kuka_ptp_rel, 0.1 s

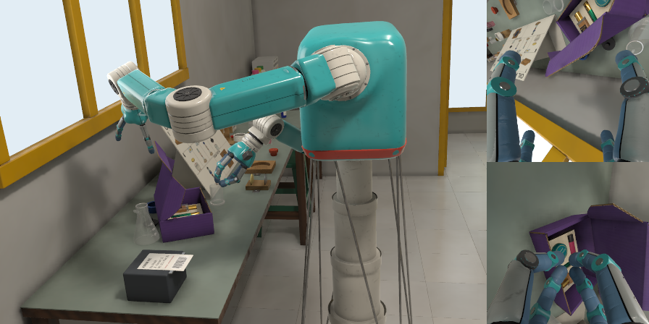R joints 14 3 -52 117 -11 -80 90, 377 29 153, 65 34 -68, 70 -61 37, 13, tips 0 -15 122, 11 0 123, 0 12 122, -10 0 123. L joints 70 45 -53 82 101 -64 -17, 560 94 331, 14 -65 -75, -43 64 -64, 126, tips 0 73 123, 73 0 123, 0 -73 123, -73 0 123. Torso joints 558. Base. Camera -6 1446 685, 20 -93 -31, -98 -19 -8

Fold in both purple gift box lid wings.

R: PTP_REL {A1 2.75, A2 1.40, A3 2.02, A4 -2.46, A5 4.70, A6 -2.73, A7 -2.44}
R: GRIP(46.5)
R: SET_thumb({thumb_x 0.0, thumb_y -1.2, thumb_z 0.1})
R: SET_index({index_x 1.3, index_y 0.0, index_z 0.4})
R: SET_middle({middle_x 0.0, middle_y 1.7, middle_z 0.4})
R: SET_ring({ring_x -1.4, ring_y 0.0, ring_z -0.2})
